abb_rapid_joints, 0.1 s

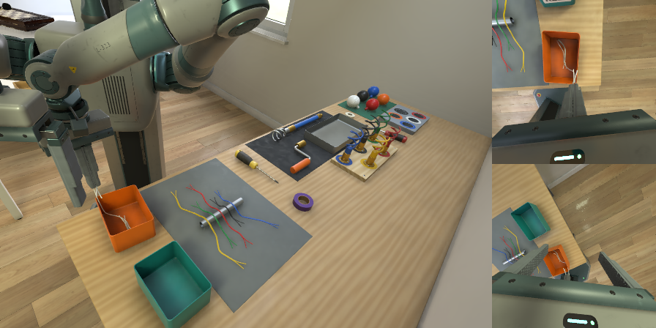R joints 117 8 -92 76 -65 97 -110, 602 37 262, 0 0 -100, 0 -100 0, 128. L joints 130 18 -115 126 117 -62 134, 420 42 123, 0 1 -100, 66 -75 -1, 0. Torso joints 563. Camera 904 289 581, -76 19 -62, 13 98 13
T_ROB_R: MoveAbsJ [116.6,7.5,-92.3,76.3,-64.7,97.3,-110.2], vmax, fine, tool0;
T_ROB_R: g_MoveTo 128.0;
T_ROB_L: MoveAbsJ [130.1,17.9,-115.5,126.4,117.1,-61.6,133.7], vmax, fine, tool0;
T_ROB_L: g_MoveTo 0.0;
Set_torso [563.1];

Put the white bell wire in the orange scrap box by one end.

T_ROB_R: MoveAbsJ [116.5,7.5,-92.4,76.2,-64.8,97.3,-110.2], vmax, fine, tool0;
T_ROB_L: MoveAbsJ [130.2,23.5,-118.6,133.4,112.6,-59.5,133.4], vmax, fine, tool0;
